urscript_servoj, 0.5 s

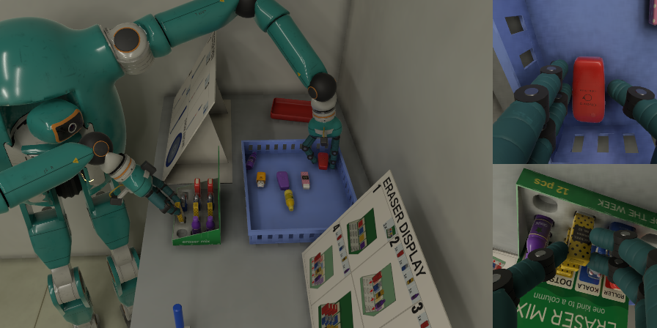R joints 83 15 -77 107 45 -62 -62, 339 221 65, 27 59 -76, -96 13 -24, 15, tips 0 -14 145, 12 20 146, -12 17 145. L joints 62 110 -93 88 -74 48 -139, 303 684 27, 10 15 -98, -60 -78 -18, 31, tips 0 37 144, 12 -14 157, -12 -10 156. Torso joints 485. Base. Camera 1104 35 862, -68 34 -65, 43 90 2
servoj([1.4510, 0.2644, -1.3449, 1.8671, 0.7932, -1.0774, -1.0900]) # right
rq_move(224) # right
set_thumb([0.000, -0.014, 0.145]) # right
set_index([0.012, 0.020, 0.146]) # right
set_middle([-0.012, 0.017, 0.145]) # right
servoj([1.0888, 1.9266, -1.6184, 1.5332, -1.2931, 0.8381, -2.4203]) # left
rq_move(191) # left
set_thumb([0.000, 0.037, 0.144]) # left
set_index([0.012, -0.014, 0.157]) # left
set_middle([-0.012, -0.010, 0.156]) # left
set_torso([0.485])
set_base([0.000, 0.000, 0.0000])

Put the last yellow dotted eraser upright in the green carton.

servoj([1.5470, 0.1882, -1.3293, 1.7226, 1.0042, -1.1454, -1.1845]) # right
rq_move(254) # right
set_thumb([0.000, -0.008, 0.143]) # right
set_middle([-0.012, 0.009, 0.142]) # right
servoj([1.0873, 1.9263, -1.6191, 1.5350, -1.2940, 0.8347, -2.4184]) # left
set_middle([-0.012, -0.011, 0.156]) # left
set_base([0.000, 0.000, 0.0001])
